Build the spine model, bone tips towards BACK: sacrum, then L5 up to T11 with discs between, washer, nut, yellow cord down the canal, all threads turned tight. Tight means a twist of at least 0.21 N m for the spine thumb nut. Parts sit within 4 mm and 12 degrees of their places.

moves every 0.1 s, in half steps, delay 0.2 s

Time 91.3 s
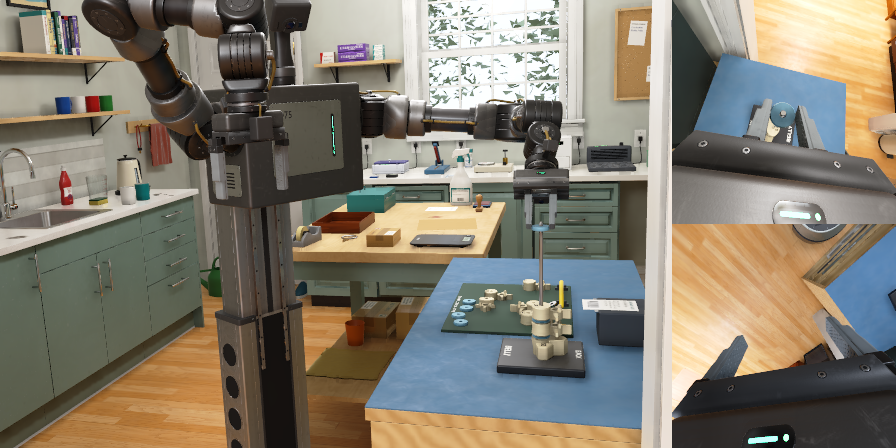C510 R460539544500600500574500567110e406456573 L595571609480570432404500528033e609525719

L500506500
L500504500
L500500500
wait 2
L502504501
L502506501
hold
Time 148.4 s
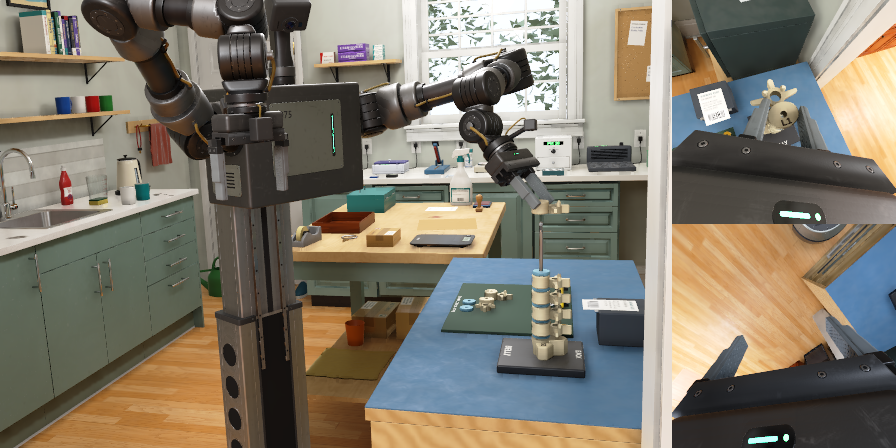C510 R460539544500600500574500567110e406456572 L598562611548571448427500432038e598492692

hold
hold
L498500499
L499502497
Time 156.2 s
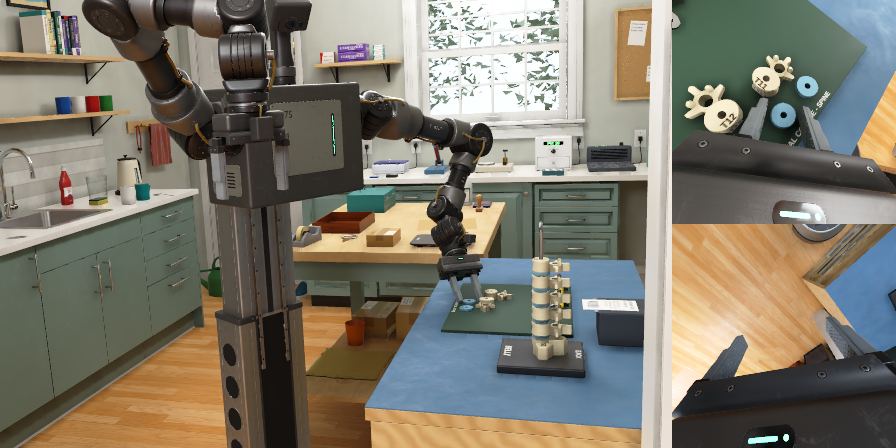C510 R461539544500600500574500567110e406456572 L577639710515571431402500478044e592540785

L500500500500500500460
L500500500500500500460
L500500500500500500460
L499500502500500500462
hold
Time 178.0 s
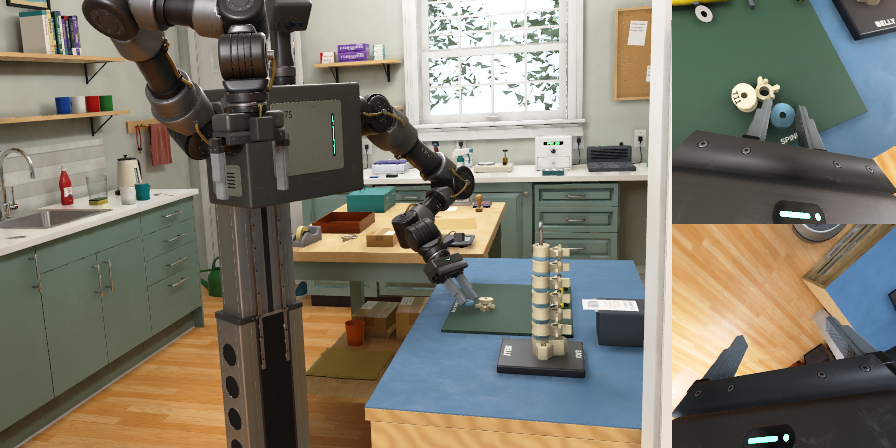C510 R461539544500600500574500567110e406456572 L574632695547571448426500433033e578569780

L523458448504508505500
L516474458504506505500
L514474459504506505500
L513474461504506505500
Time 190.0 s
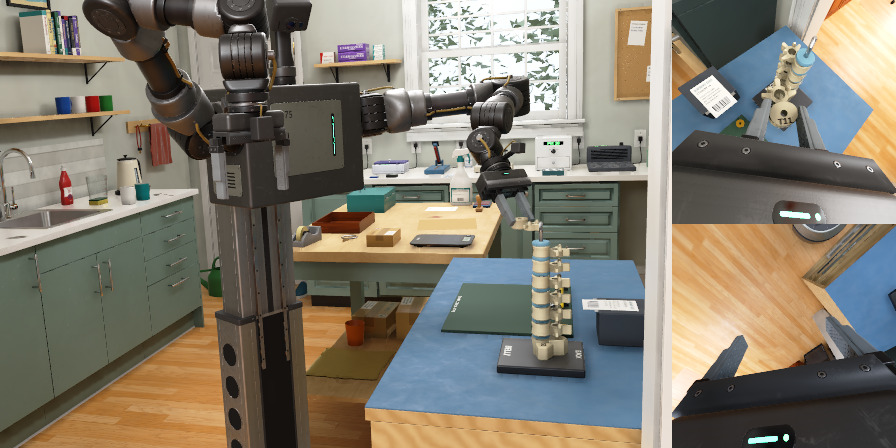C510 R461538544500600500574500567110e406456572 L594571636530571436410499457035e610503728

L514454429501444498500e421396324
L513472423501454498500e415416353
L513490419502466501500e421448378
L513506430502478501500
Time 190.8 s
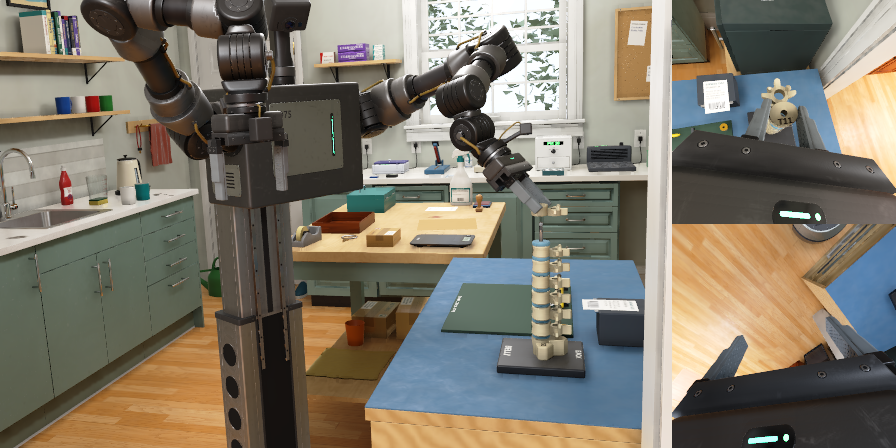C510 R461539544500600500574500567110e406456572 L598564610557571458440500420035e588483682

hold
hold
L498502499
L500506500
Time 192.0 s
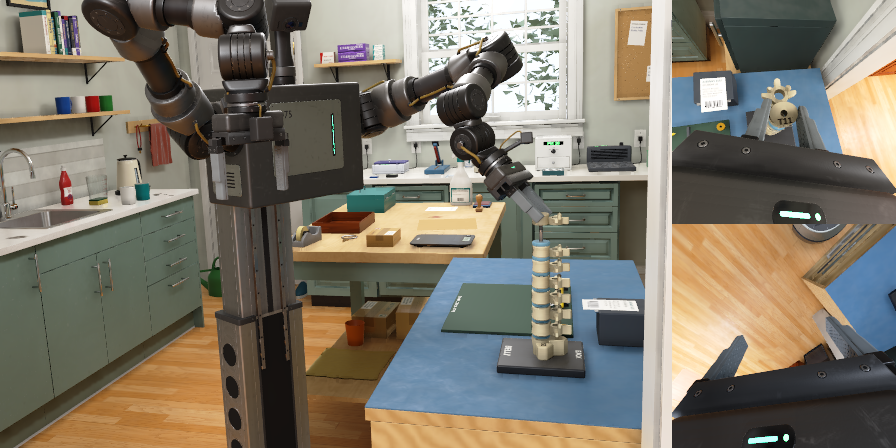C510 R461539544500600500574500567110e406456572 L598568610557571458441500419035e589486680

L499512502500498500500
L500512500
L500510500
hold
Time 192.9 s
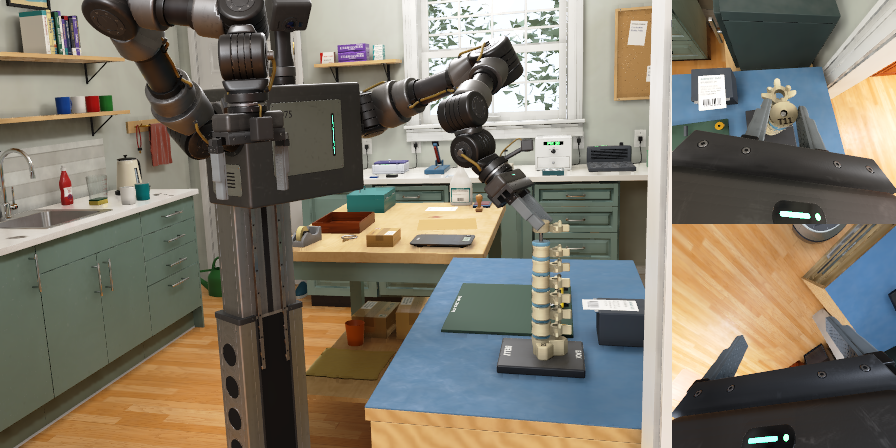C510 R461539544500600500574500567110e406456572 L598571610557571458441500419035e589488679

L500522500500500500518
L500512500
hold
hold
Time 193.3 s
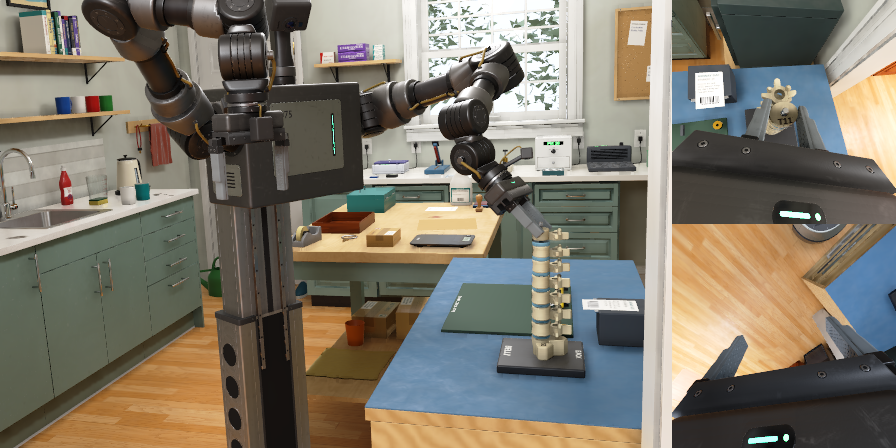C510 R461539544500600500574500567110e406456572 L598576610557571459442500419043e589492678

hold
L500500500
hold
hold
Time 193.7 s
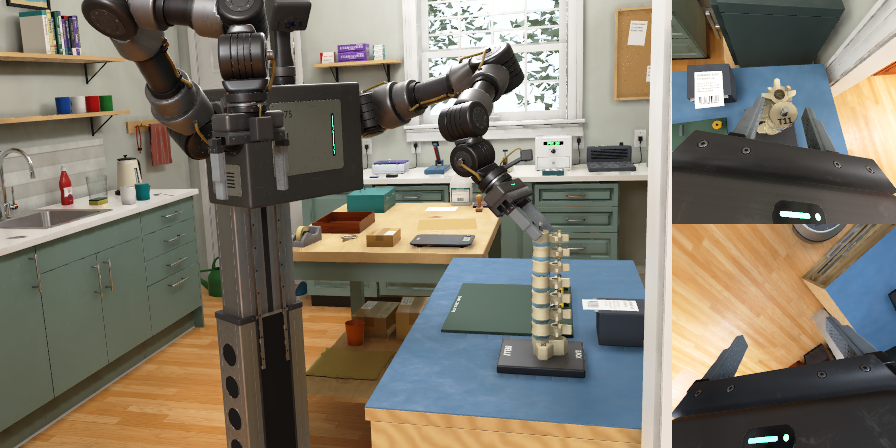C510 R461539544500600500574500567110e406456572 L598576610557571459442500419053e589492678

hold
L483494513
L466490528e485476490
L454492551502498501500e473458486
L460504572503494502500e478460491
L485530592503488507500e502490508
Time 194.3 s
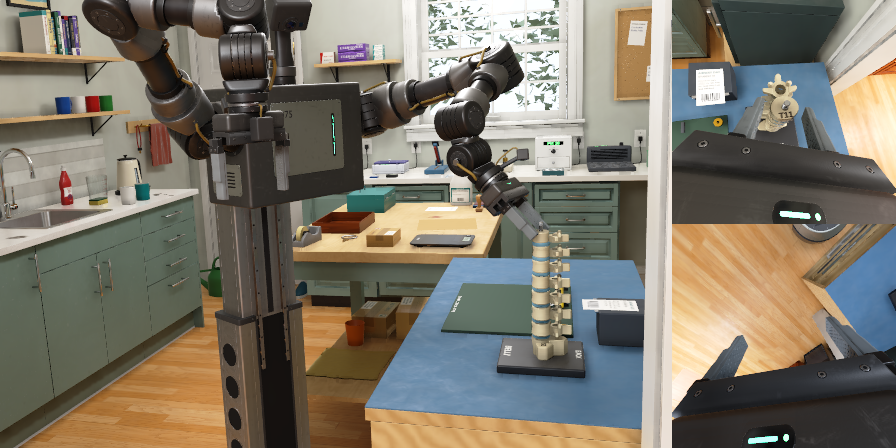C510 R461539544500600500574500567110e406456572 L594575613557571458441500419053e587488677

L518556603506482509500e530520528
L543574609507480511500e549542547
L552580610507480511479e554548557
L549578611505482510500
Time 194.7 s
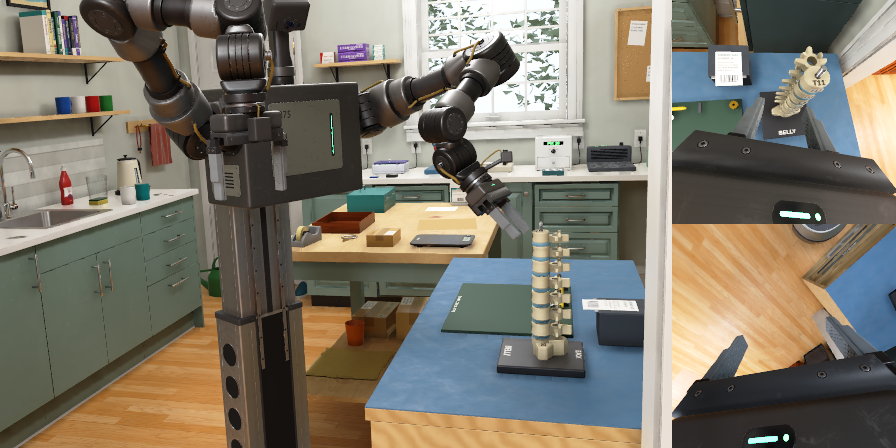C510 R460539544500600500574500567110e405456572 L592581631558574465449500414053e590489681

L546576608505482510500
L543576609505482510500
L544576607504480512500e554574606
L544576607504480512500e550582625
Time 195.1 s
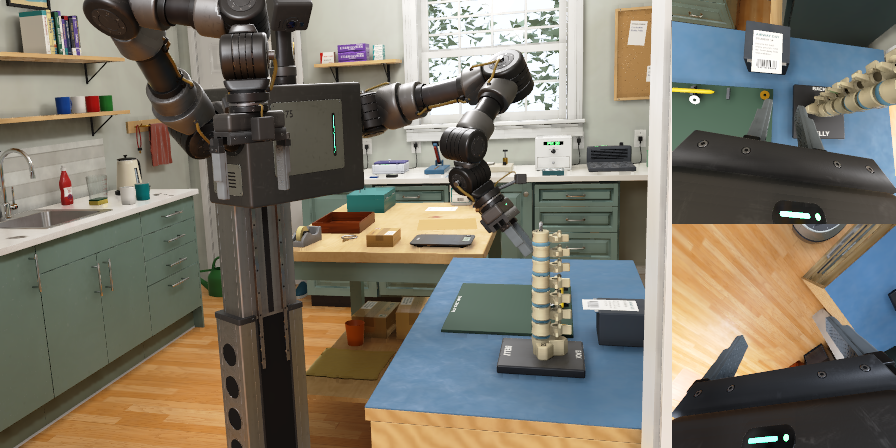C510 R461539544500600500574500567110e406456572 L602597652556579475460500409032e601500695

L547578609503482511500e541588646
L547578609503482511500e525588652
L546576608503482511500e511576648
L545572606503482511500e500562641
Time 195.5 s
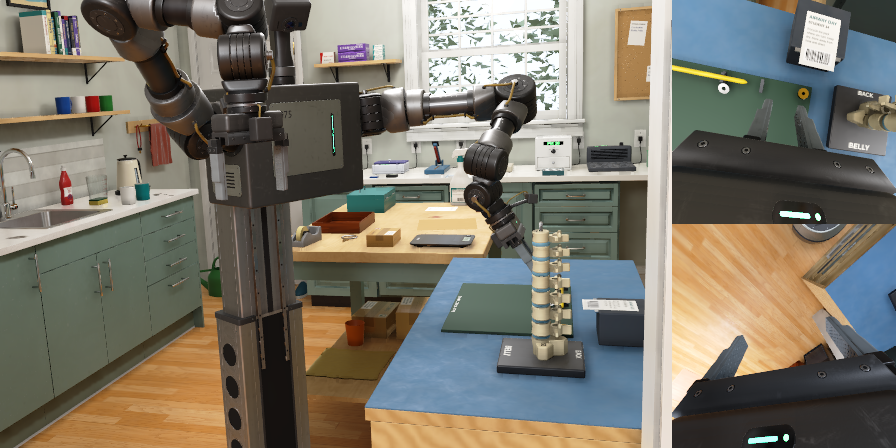C510 R461539544500600500574500567110e405456572 L610610670552584484470500405032e608512714

L542566599501484510500e490544623
L532552577500486507500e488530587
L521536553501490506500e492516551
L510520525e497506524
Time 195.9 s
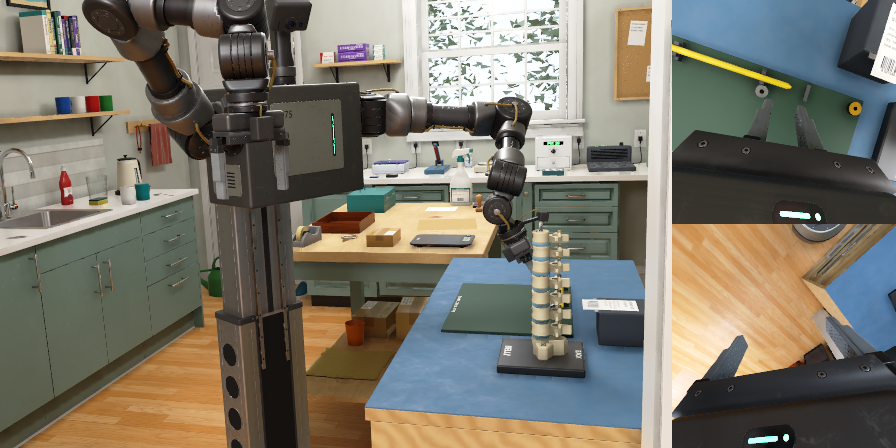C510 R461539544500600500574500567110e405456572 L620626693547588492483500401032e609526745

L504508509
hold
hold
hold
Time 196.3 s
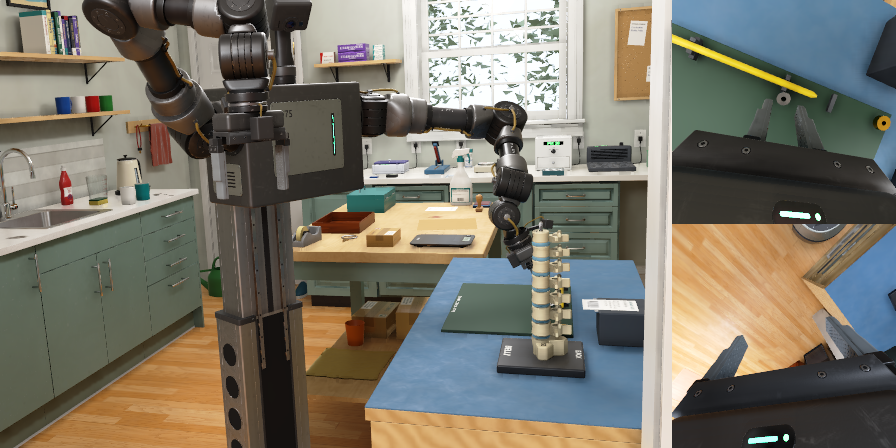C510 R461539544500600500574500567110e406456572 L622630698546589494487500401032e609527748

L506514499500496500500
L513528498499494502500
L517540496499492502500
L519540495499492502500
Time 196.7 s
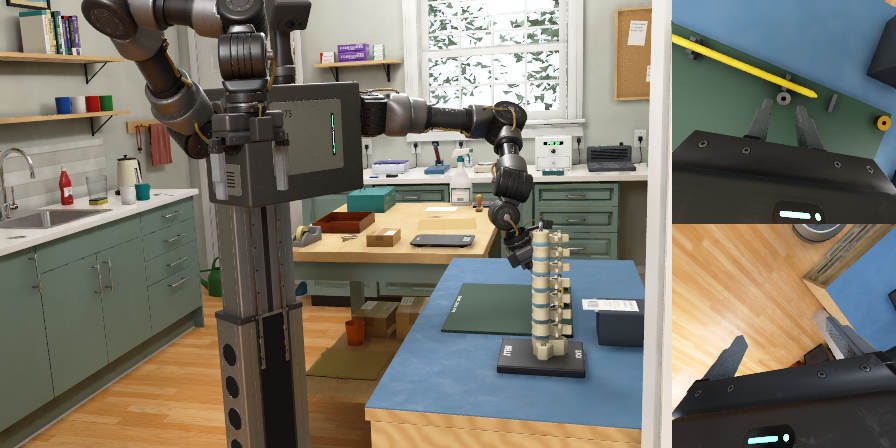C510 R461539544500600500574500567110e405456572 L623631698546589495488500401032e609529747

L514532497500494500500
L510520499
L504512500
L504508500
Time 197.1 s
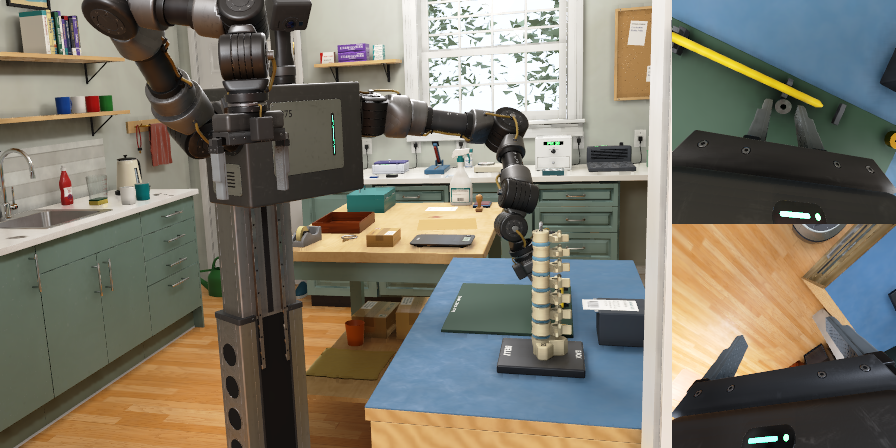C510 R461539544500600500574500567110e405456572 L626638697545589497492500400032e608532744

L502506501
hold
hold
hold
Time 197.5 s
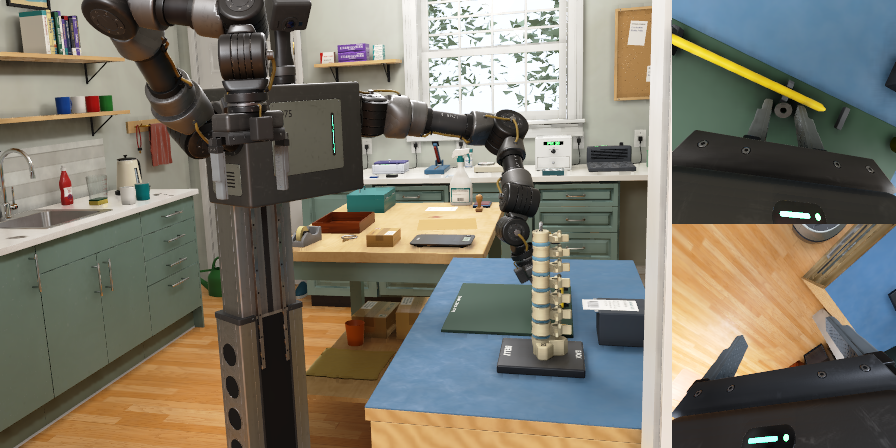C510 R461539544500600500574500567110e405456572 L627640697546589497492500400032e608533744

L500498500500500500468
hold
hold
hold
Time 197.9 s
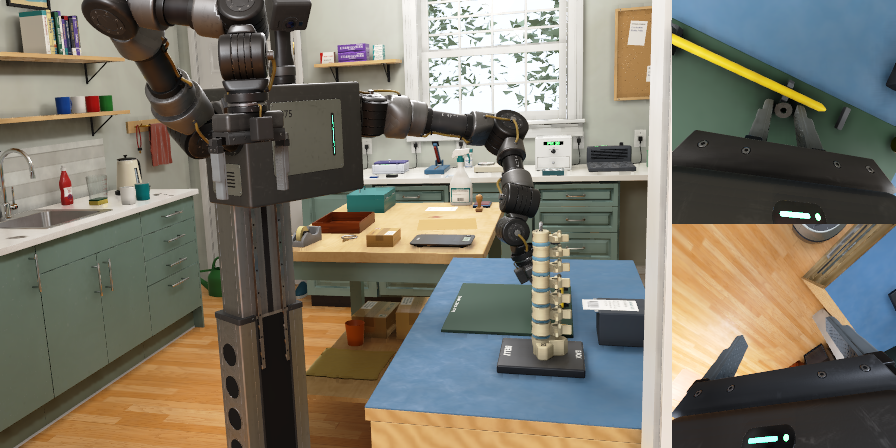C510 R461539544500600500574500567110e406456572 L627640697546589497492500400022e608533744

L500498500
L496480500
L489460495499500502500
L479432477500502507500
L472416454502504515500e511448474
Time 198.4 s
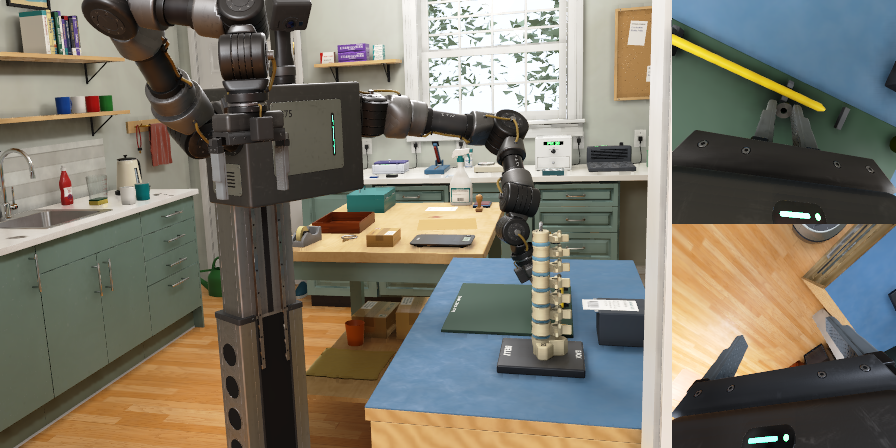C510 R461539544500600500574500567110e406456572 L626639697545589497492500400021e608532744

L468410426504504524500e513442445
L466414411504506528500e508442430
L465414401504506531500e508446427
L465414401504508531500e503450424
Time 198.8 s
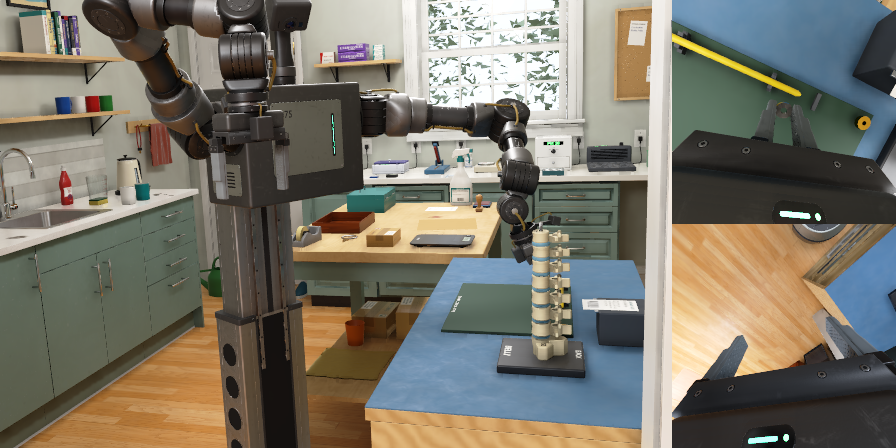C510 R461538544500600500574500567110e406457572 L622624689538593496490499400021e610524741

L467414402504508531500e497450418
L466416403504508531500e492446415
L464418402504508531500e485434411
L464418402505508526500e476428405
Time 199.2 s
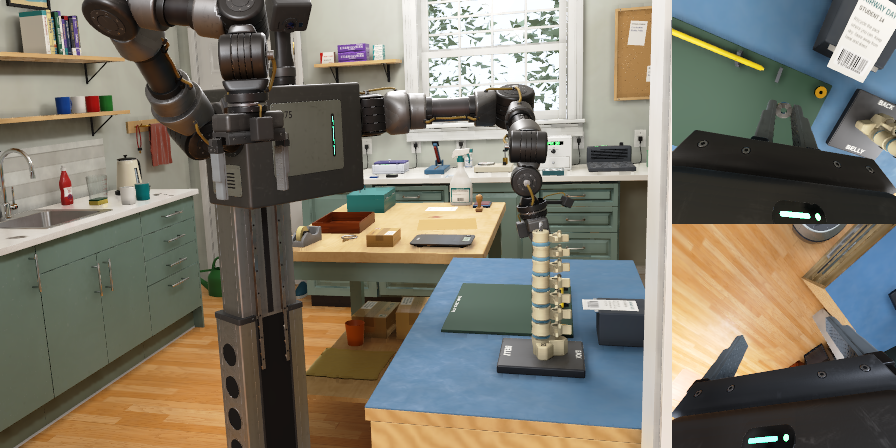C510 R461538544500600500574500567110e406456572 L614606668515599498485500401021e610511722

L466416399503508518500e470430404
L465418401502508508500e465440408
L465420401499510502500e455432409
L465420401498510499500e448434409
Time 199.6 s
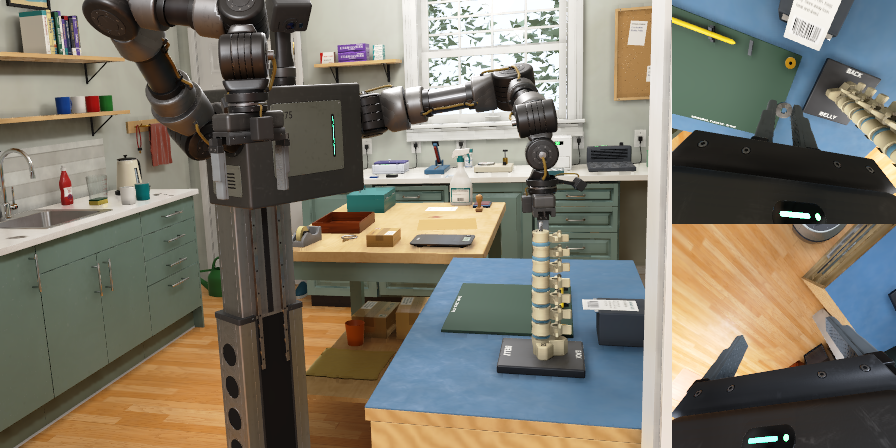C510 R461539544500600500574500567110e406456573 L608592652501600500480500402021e606501709

L466420399500510500500e441442409
L465424401500508500500e437454409
L468434404500508500500e428454411
L469444410500506500500e427464417
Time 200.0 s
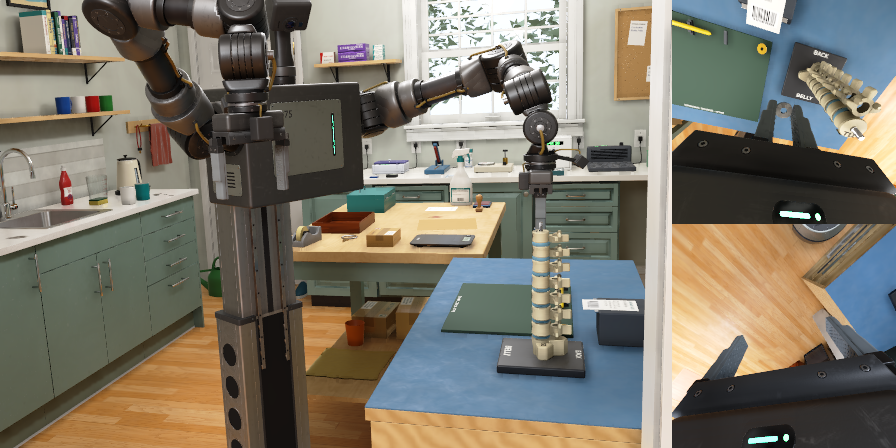C510 R461539544500600500574500567110e406456572 L600574630500600500473500404021e593487687

L474468428
L482490446498502499500
L492502471
L499502490
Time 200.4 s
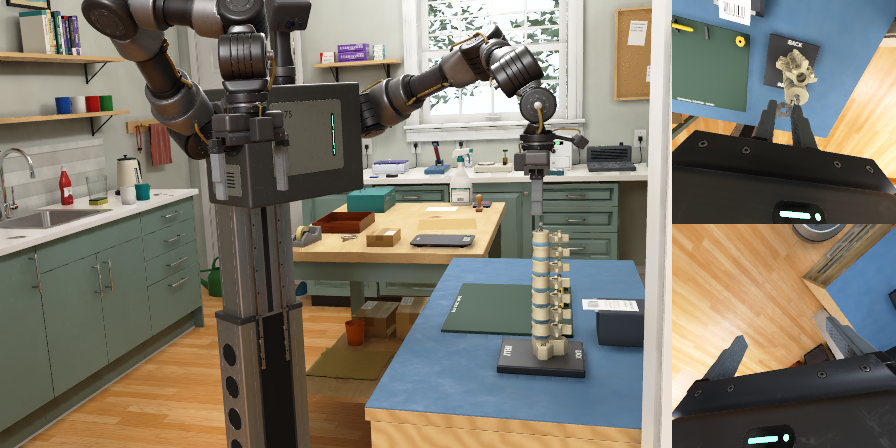C510 R460539544500600500574500567110e406456572 L594565614500600500470500405021e581483673

hold
hold
hold
L500502500
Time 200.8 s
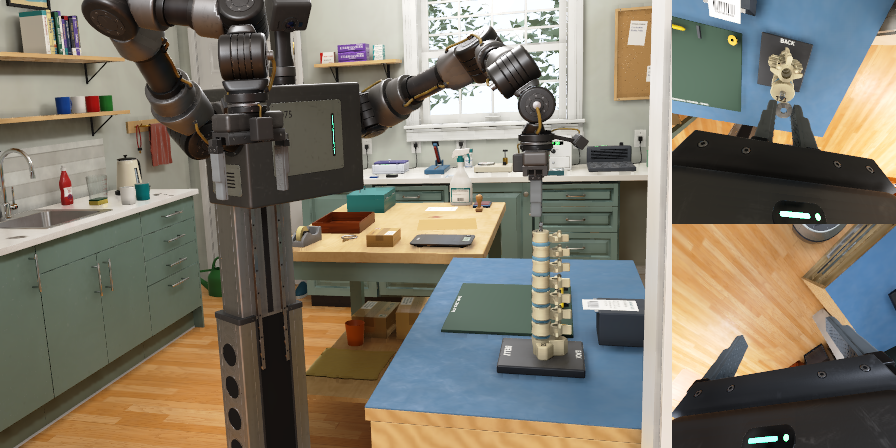C510 R461539544500600500574500567110e406456572 L594566611500600500470500405021e580483672

L504504500
L509508501
L512508503
L511508502
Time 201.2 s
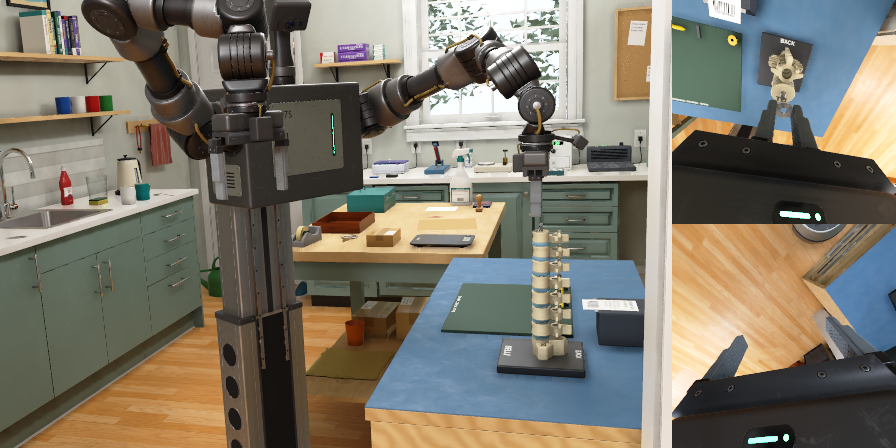C510 R460539544500600500574500567110e406456572 L594566611500600500470500405021e580484671

L511508502
L506508501
L503510499
L500512500
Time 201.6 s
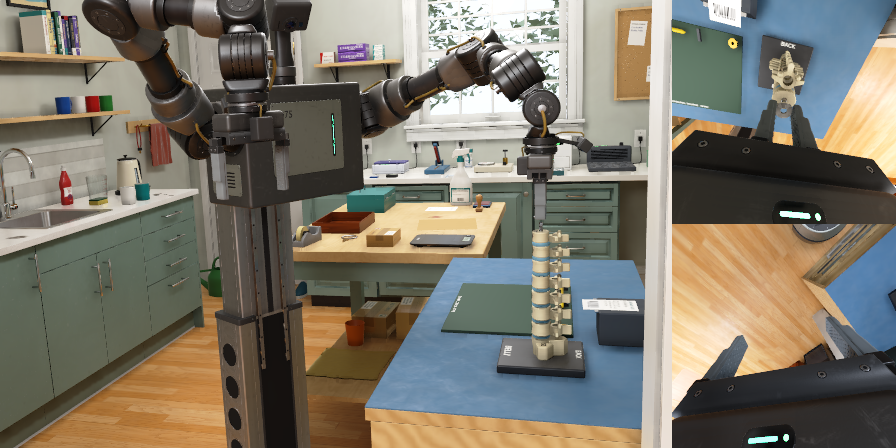C510 R461539544500600500574500567110e406456572 L596568612500600500470500405021e581485671

L500512500
L500512500
L500512500
L500512500
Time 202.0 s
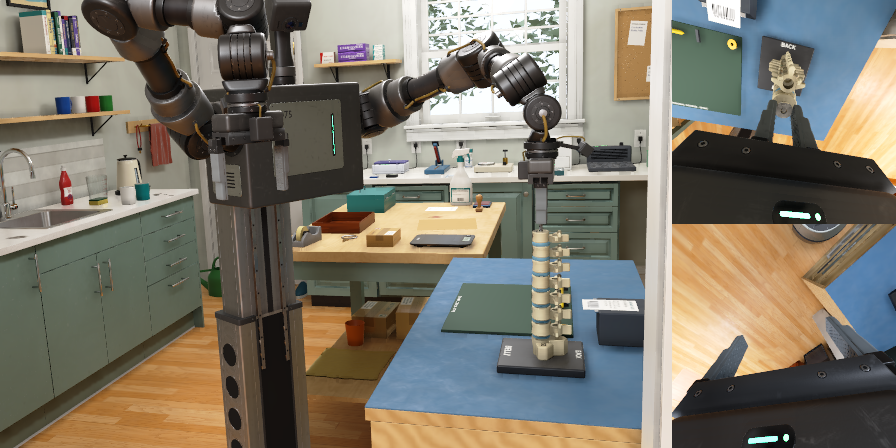C510 R461539544500600500574500567110e406456572 L596570611500600500470500405021e581486671

L500512500
L499512502
L501512503
L502508501
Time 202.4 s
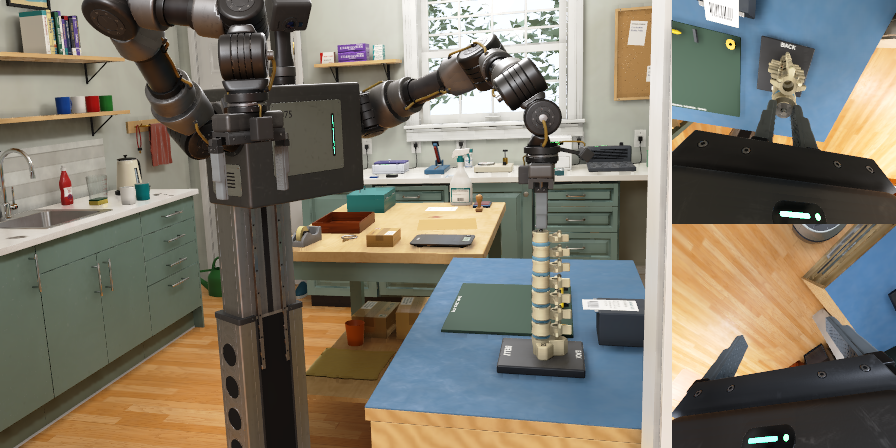C510 R461539544500600500574500567110e406456572 L596572611500600500470500405021e582488671

hold
L500502500
hold
hold
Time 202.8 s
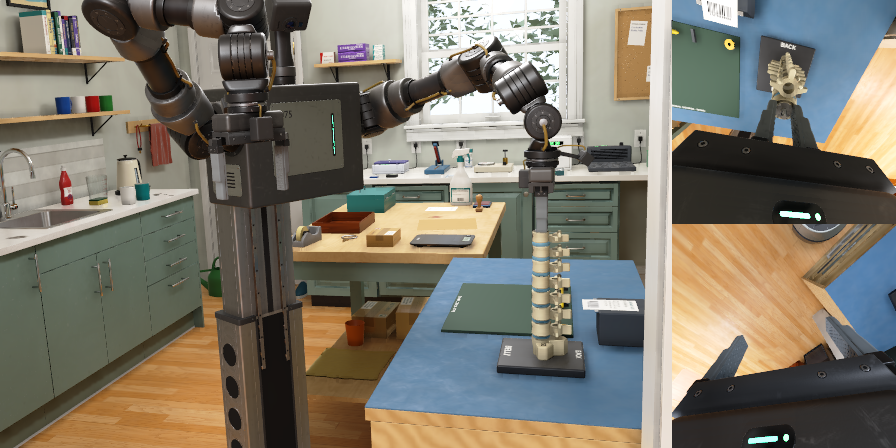C510 R461539544500600500574500567110e406456572 L596574611500600500470500405021e582489671

hold
hold
L500500500500500500511
hold
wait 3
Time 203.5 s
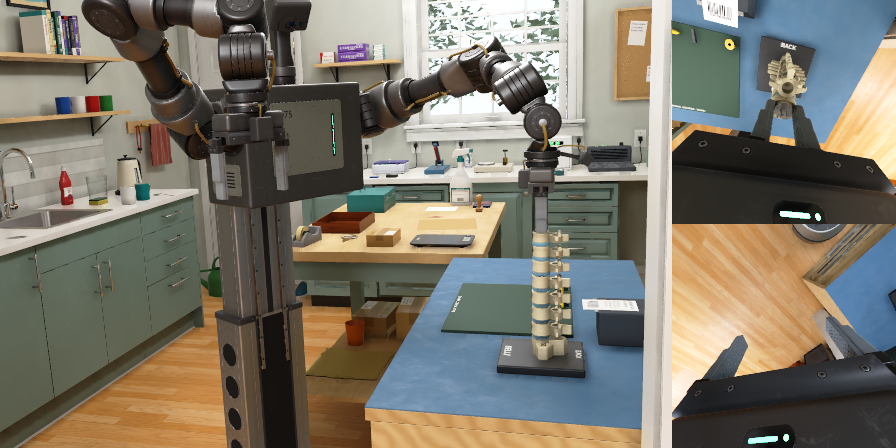C510 R461539544500600500574500567110e406456572 L596574611500600500470500405032e582489671

hold
L499488502
L499466502
L502434501
L502406501
L502406508
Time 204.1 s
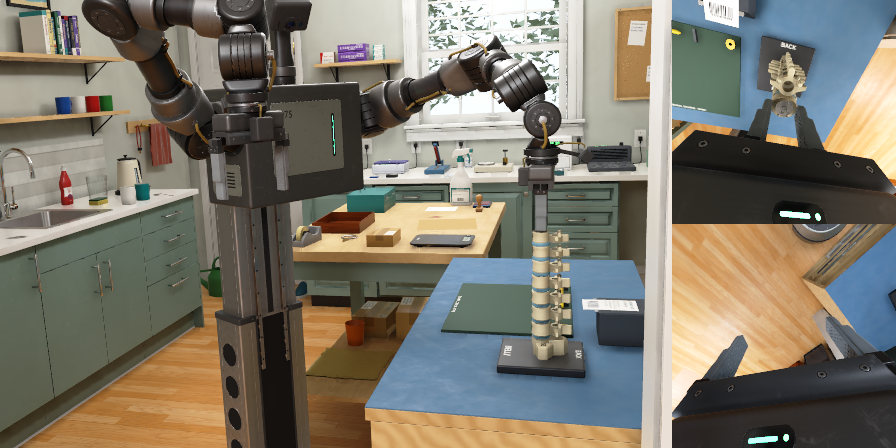C510 R461539544500600500574500567110e406456572 L597570612500600500470500405032e581485671

L506434518
L516490531
L526546542
L534590552502500501506
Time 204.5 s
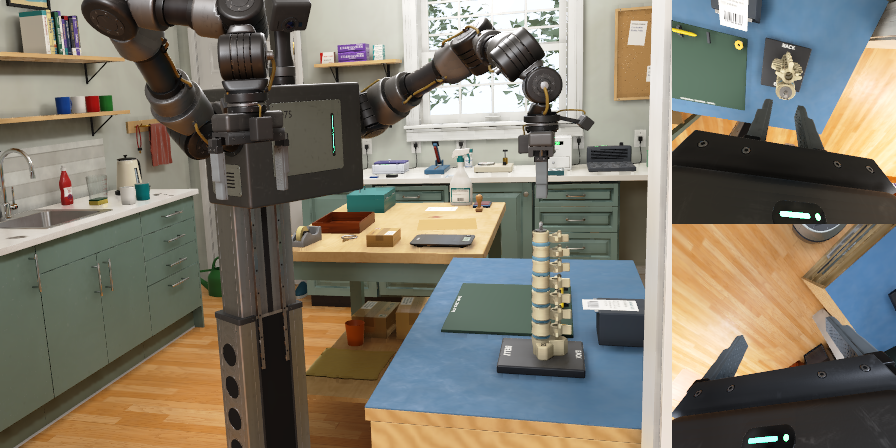C510 R460539544500600500574500567110e406456572 L597555614500600499470500405032e580478674

L535616557e559554546
L534626559
L531626559
L531626559
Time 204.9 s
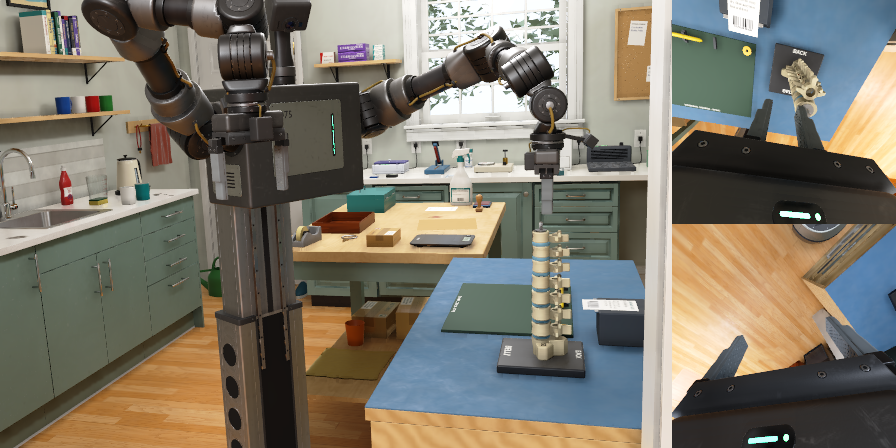C510 R461539544500600500574500567110e406457572 L604572623500600500469500405038e591487683

L532624558
L534626559e539590543
L536628560e532588539
L536626560
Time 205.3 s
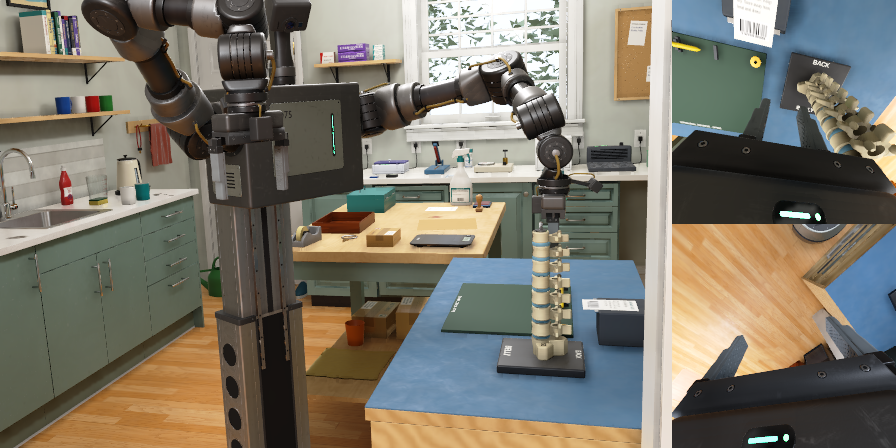C510 R460539544500600500574500567110e405457572 L610597635500600501470500405038e599503690

L532622558
L526604549
L519578538
L512546522
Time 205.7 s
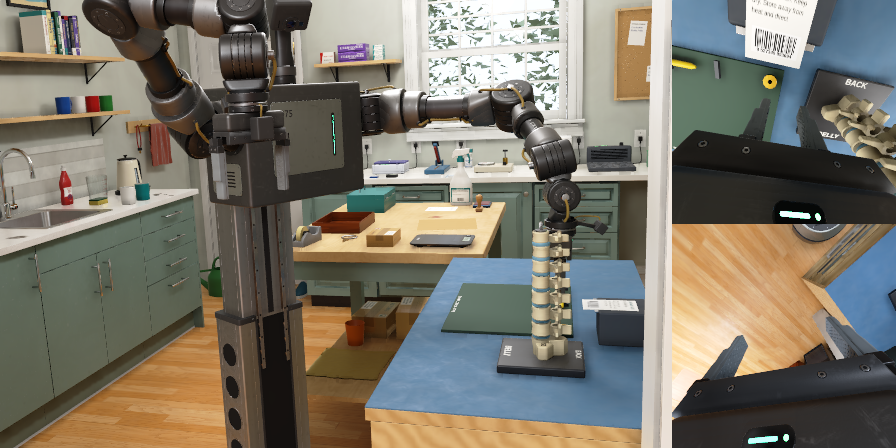C510 R461539544500600500574500567110e405456572 L617621646499600501470500405038e603519695

L505520510
hold
L500500500
hold
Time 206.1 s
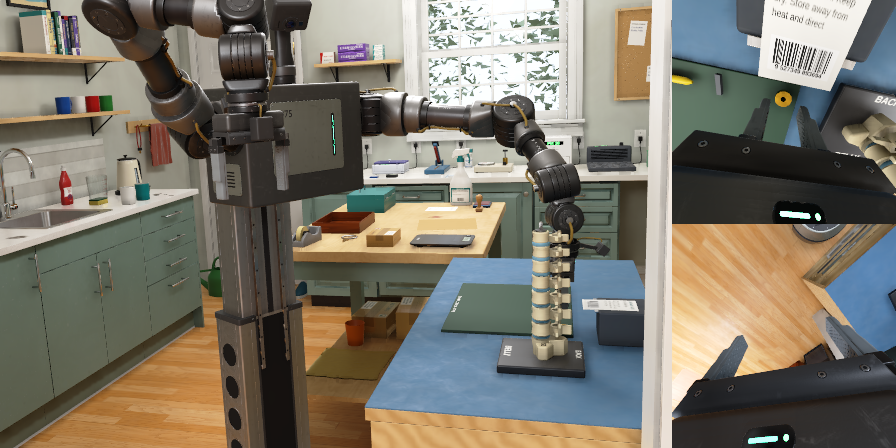C510 R461539544500600500574500567110e405456572 L619630650500600500470500405038e603523697

L500502500
L499516502
L497532501
L497544501
L497546501
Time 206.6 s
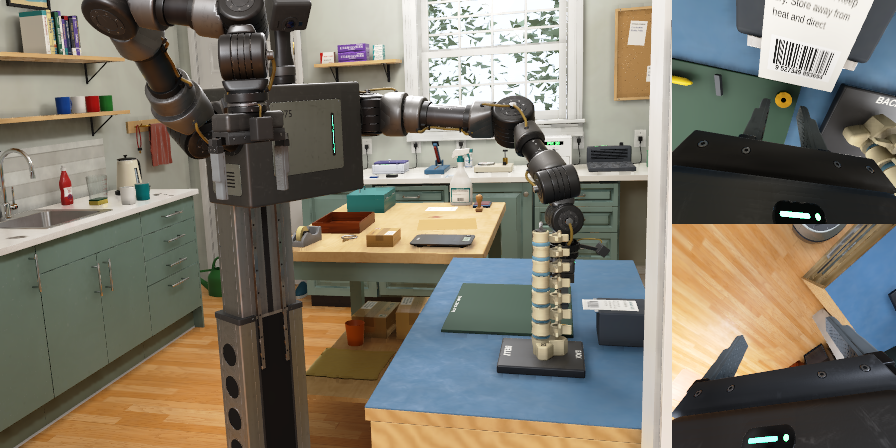C510 R461539544500600500574500567110e406456572 L619632650500600500470500405038e602525696

L498538499
L497526501
L500514500
hold
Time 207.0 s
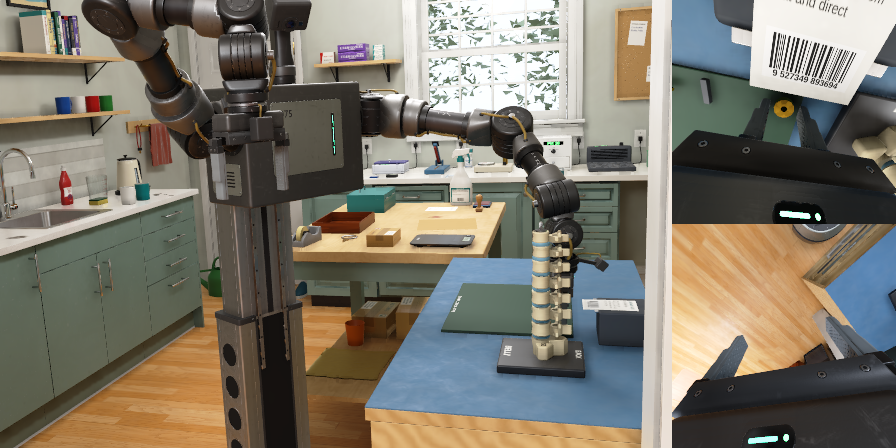C510 R461539544500600500574500567110e406456572 L618640650500600500469500405038e601531694

hold
hold
L500498500498500499462
hold
L500498500500500500500
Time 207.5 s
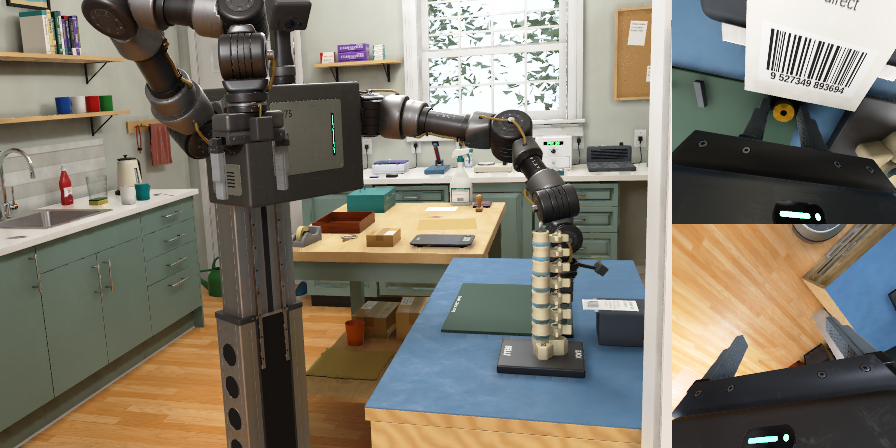C510 R461539544500600500574500567110e406456572 L618641650500600500469500405038e601531694

L500500500
hold
hold
L500488500
